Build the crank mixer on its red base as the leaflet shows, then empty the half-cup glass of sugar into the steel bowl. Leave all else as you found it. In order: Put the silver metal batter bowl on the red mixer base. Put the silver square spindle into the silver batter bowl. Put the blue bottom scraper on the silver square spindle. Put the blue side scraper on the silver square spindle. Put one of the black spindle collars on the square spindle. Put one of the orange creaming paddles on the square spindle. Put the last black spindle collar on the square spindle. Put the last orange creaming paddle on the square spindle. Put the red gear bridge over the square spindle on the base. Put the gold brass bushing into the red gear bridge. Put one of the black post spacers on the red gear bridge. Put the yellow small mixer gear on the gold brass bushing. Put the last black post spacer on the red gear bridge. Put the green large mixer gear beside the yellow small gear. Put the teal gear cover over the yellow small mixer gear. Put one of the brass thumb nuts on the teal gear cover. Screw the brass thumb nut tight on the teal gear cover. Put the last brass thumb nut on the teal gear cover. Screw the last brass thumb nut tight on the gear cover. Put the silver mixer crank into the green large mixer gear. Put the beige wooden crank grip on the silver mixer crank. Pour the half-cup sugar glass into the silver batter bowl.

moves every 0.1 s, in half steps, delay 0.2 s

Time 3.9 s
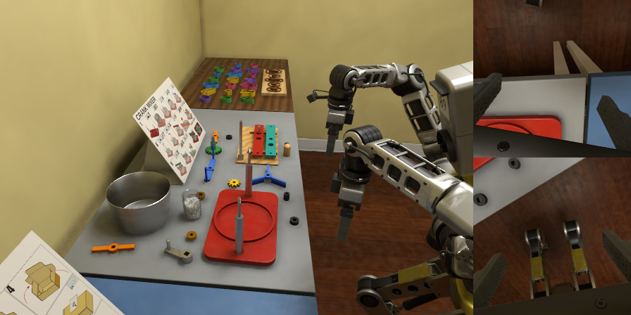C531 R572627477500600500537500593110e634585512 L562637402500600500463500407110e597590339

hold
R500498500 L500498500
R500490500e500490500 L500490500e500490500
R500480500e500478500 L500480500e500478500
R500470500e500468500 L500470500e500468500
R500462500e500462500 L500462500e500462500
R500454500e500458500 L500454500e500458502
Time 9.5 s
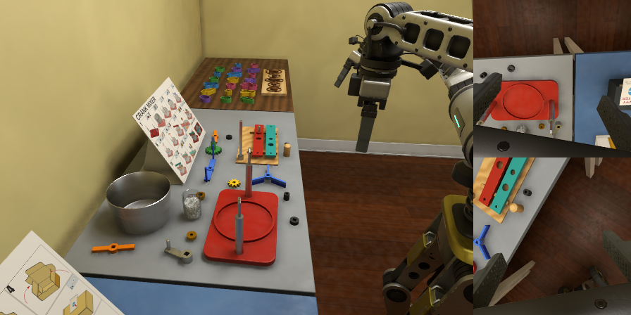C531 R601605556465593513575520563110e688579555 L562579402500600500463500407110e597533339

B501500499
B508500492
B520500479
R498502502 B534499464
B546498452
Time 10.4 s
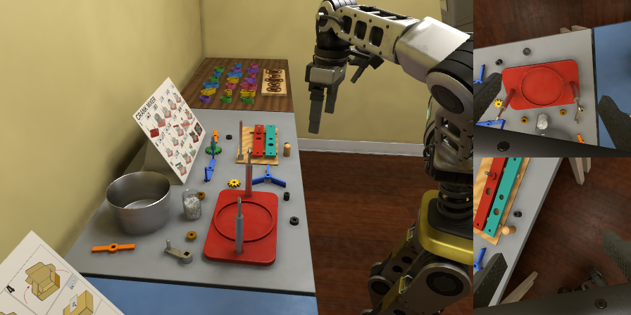C531 R603605572467593518583520551110e689579559 L542579425500600500450500413110e567533358

B549497448
B539498459
B526499472
R502498496 B512500487
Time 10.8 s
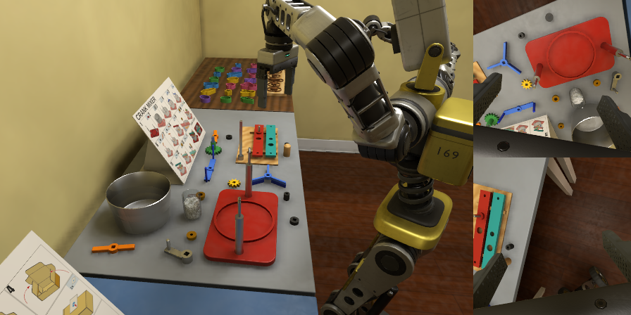C531 R608605593471593524592520534110e690579563 L519579461501600500434500425110e530533392

R500498496 L504498494 B503500502
B502500517
L500500498 B505500530
R496502502 L496502500 B509500541
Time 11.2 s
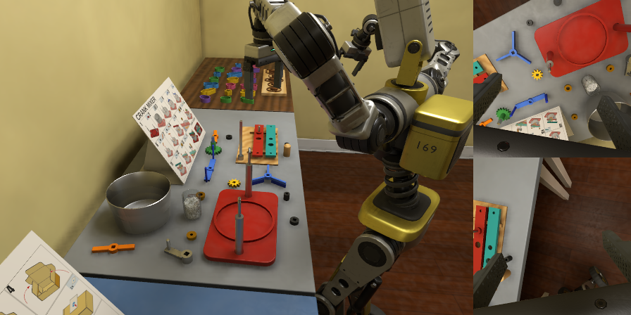C531 R608605597472593525593520532110e687579566 L517579466500600500432500426110e527533394

R496500500500498500500 B513500551
B515501560
R498500500 B516501568
R496500500 L498500498 B517501573
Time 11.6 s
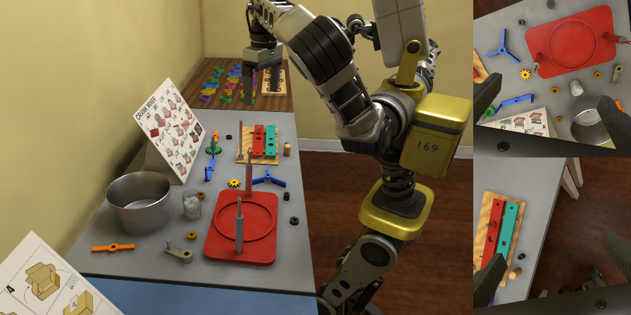C531 R586605597468593521587520545110e666578578 L513579455500600500443500418110e534533385

B517501575
B517501575
B516501573
R502500500500500500500 B515501568
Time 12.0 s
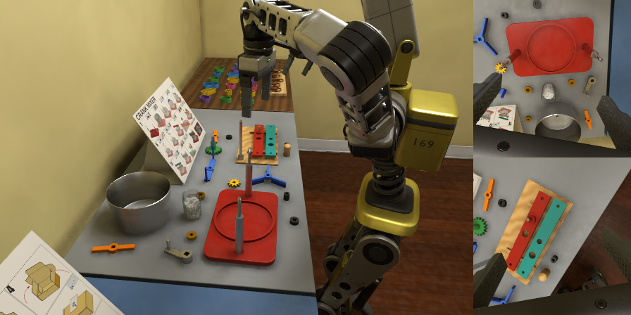C531 R549605591465593513575520563110e631578590 L509579436500600500462500407110e546533372

B514501561
B512501552
B510501542
B507500530
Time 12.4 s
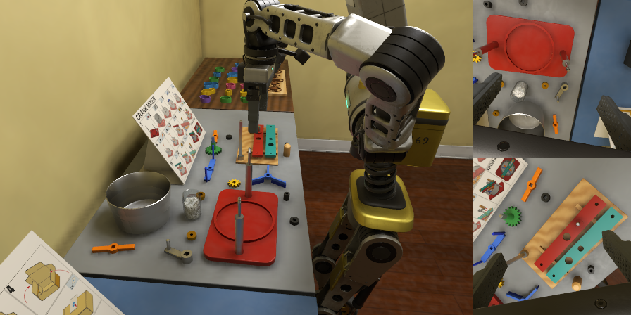C531 R521605580463593507563519575110e607578594 L510579421500600500479500402110e555533365

L500500502 B504500517
R504500502 L500500504
hold
hold
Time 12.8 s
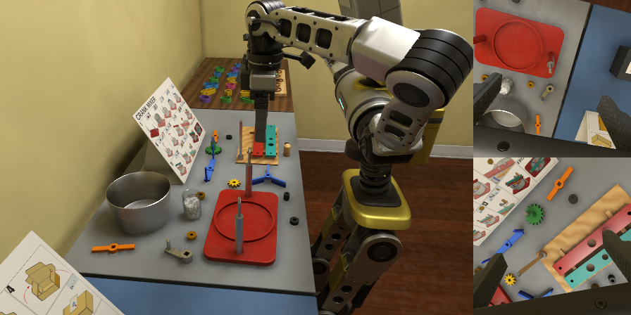C531 R507605572463593503555519581110e591578594 L511579413500600500489500401110e562533362

hold
hold
L508522480500492500500
L516544458502482502500
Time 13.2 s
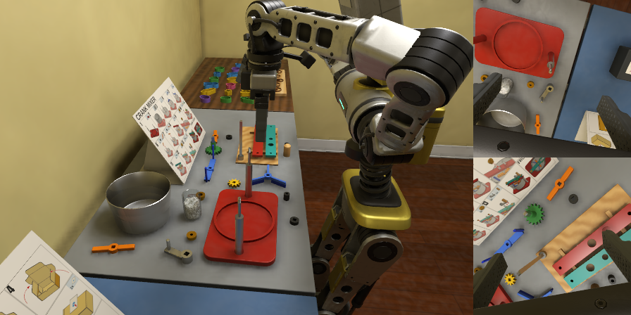C531 R507605572463593503555520581110e592579594 L511579413500600500489500401110e562533362

L523562438502474502500
L527574428502470502500
L527580426504470502500
L523576432504470502500
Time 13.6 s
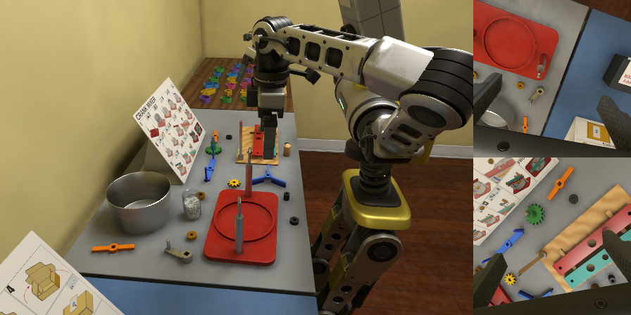C531 R507605572463593503555520581110e591579594 L515590403499600501504501400110e568544350

L515558452500478502500
L506538472500486502500
L502528480500490500500
L502526480500490500500
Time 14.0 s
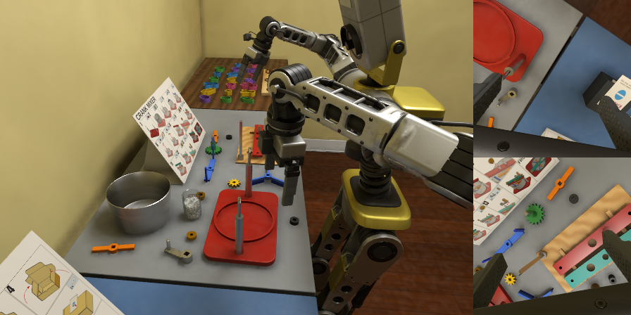C531 R507605572463593503555520581110e591579594 L519604391497600503522504403110e572564339

L502526480500492500500
L502526484498492500500e502540492
L496534484500488500500e522498498
L476558486502480500500e516494498
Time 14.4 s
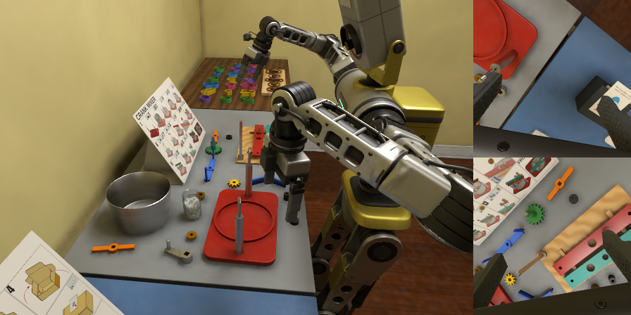C531 R507605572463593503555520581110e591579594 L520610387496600504529505404110e571577336

L456574495504474502500e480528500
L444564513504474500500
L440544529504476502500e410624517
L436536539502476502500e410610531
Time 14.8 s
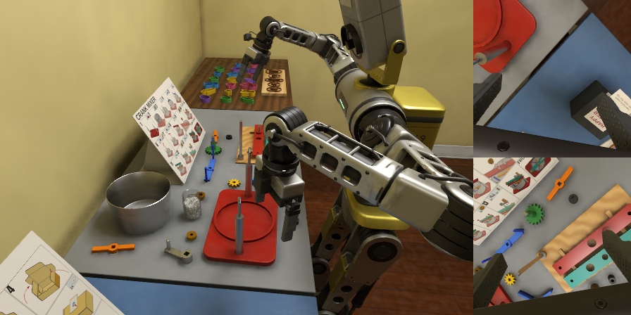C531 R507605572463593503555520581110e592579594 L513622385495600505543506410110e567585336

L425532551502474502500e403582547
L415532563504470500500e403550553
L411528567504468502500e411522553
L411524567504472502500e421504551
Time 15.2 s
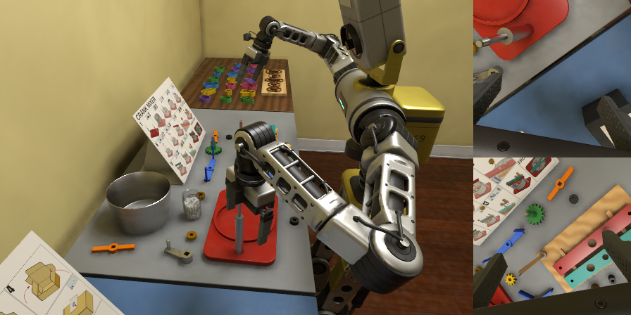C531 R507605572463593503555520581110e592579594 L498630395494600506560509420110e546604346

L413522567504482502500e425508559
L413522567504490502500e427514569
L413522569e431516577
L413520569e435506581
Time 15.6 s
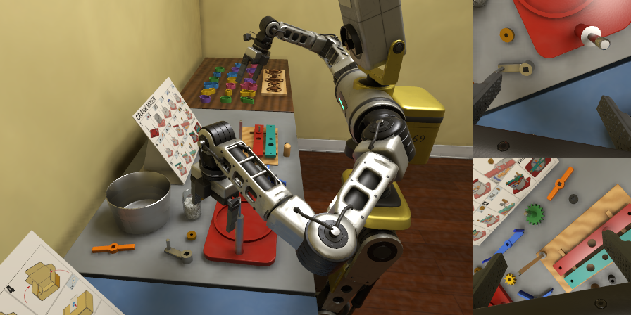C531 R507605572463593503555520581110e591579594 L479636409492599507573511432110e529606359

L413520569
L413522569
L413522569
L419520563
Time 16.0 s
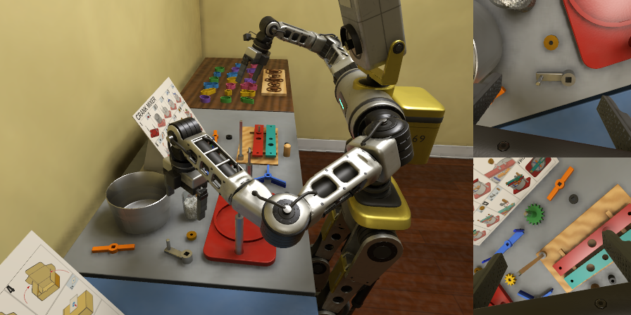C531 R507605572463593503555520581110e591579594 L462639422492599507573511433110e518606373

L433516551
L454512535
L478506516
hold
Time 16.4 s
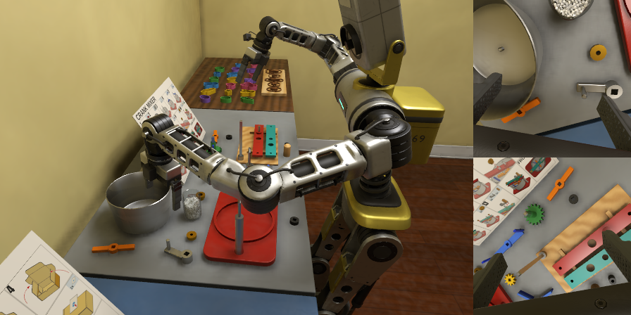C531 R507605572463593503555520581110e591579594 L444644437492599507573511433110e508602396

hold
L500502500
hold
hold
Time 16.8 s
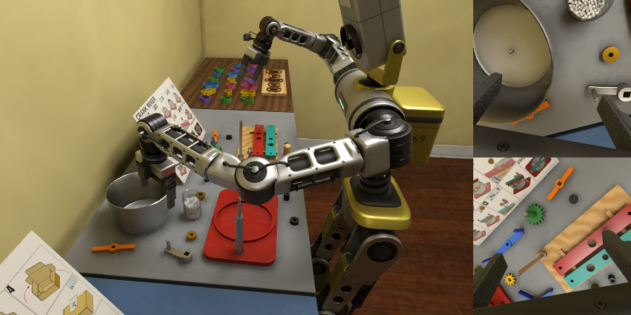C531 R507605572463593503555520581110e591579594 L442644437491599508573512433110e508602397

L498500502
hold
hold
hold
L500526500500498500460
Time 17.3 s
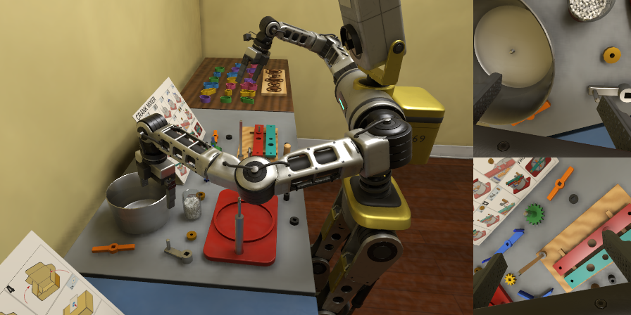C531 R507605572463593503555520581110e591579594 L442644438491599508573512433110e508602397

L498552500498498500460
L498564500498500498460
L496560502500500500460
L496548504
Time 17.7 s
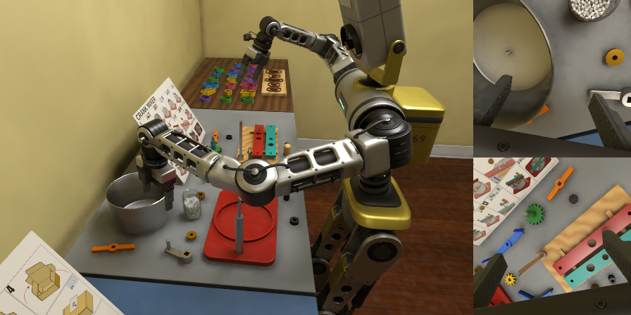C531 R507605572463593503555520581110e591579594 L442651438492599507574511433070e508606398

L498534504
L498518502
hold
hold
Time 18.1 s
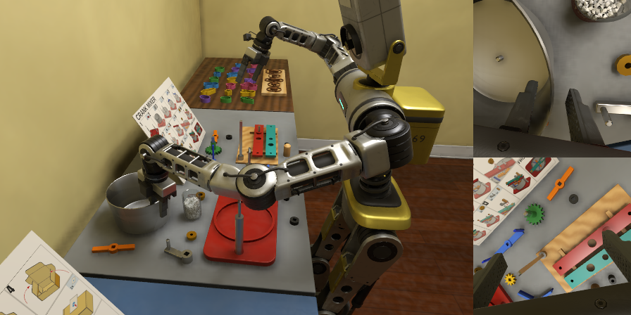C531 R507605572463593503555520581110e591579594 L441661439492599507574511433034e509609400

hold
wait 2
L500498498
hold
hold
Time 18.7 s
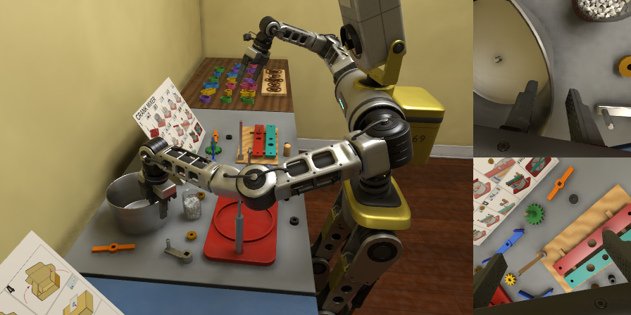C531 R507605572463593503555520581110e591579594 L441661438491599507574511433034e509609400

hold
L500500500500500500466
hold
hold
hold
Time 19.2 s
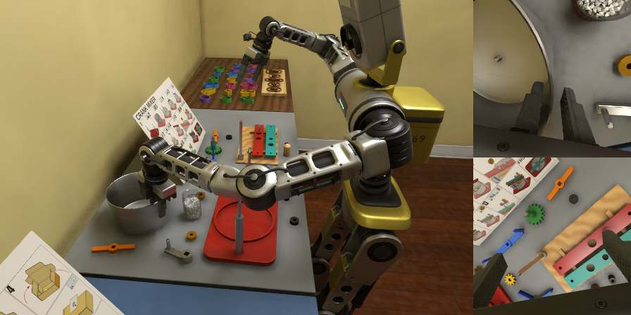C531 R507605572463593503555520581110e591579594 L441660438491599507574511433003e509609400

L502486498500504498500
L502458498500510498500
L498424502500520500500e490460496
L498402506502530504500e488450492
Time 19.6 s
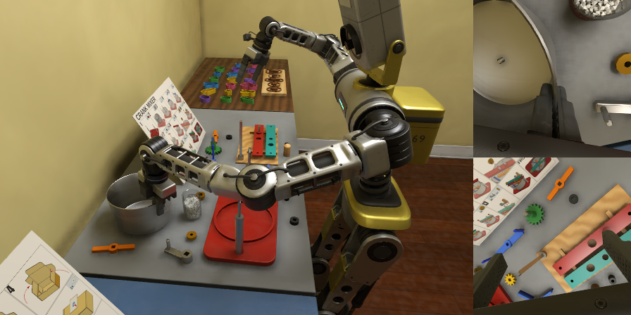C531 R507605572463593503555520581110e591579594 L442657438493600507571509431003e509607400

L504394502502536504500
L512394498504538502500
L530406492502538502500
L558426485502538502500
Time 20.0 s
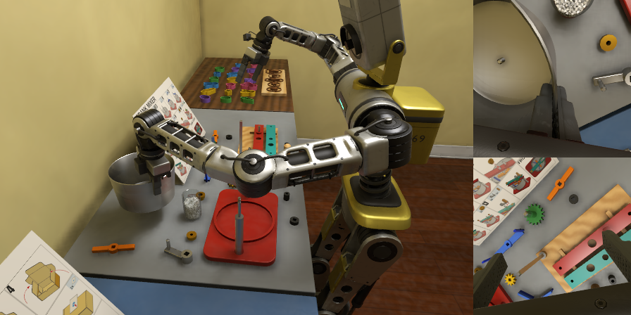C531 R507605572463593503555520581110e591579594 L443636438495600509551510415003e507597398

L580448477502538502500e519498420
L592468471502538500500e529490406
L596484471502536498500e535480406
L600496471502536498500e541482410
